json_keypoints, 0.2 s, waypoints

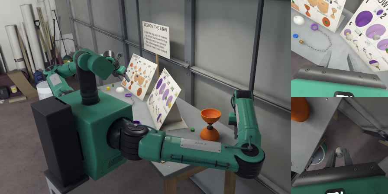R 596 -405 135, -1 -1 -100, 48 -88 1, 24. L 552 407 256, 52 3 -85, 10 -100 3, 52. Base. Camera -428 -896 871, 60 68 -42, 73 -68 -7
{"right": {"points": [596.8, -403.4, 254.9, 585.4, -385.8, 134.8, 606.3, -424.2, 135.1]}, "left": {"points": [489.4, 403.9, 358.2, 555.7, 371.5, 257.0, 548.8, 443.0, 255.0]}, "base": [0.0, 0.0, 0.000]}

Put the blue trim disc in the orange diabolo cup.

{"right": {"points": [596.7, -403.2, 255.0, 587.3, -389.4, 134.9, 604.1, -420.3, 135.2]}, "left": {"points": [498.2, 453.4, 338.8, 564.5, 425.5, 236.3, 552.7, 496.4, 234.5]}, "base": [-0.1, -0.1, 0.000]}
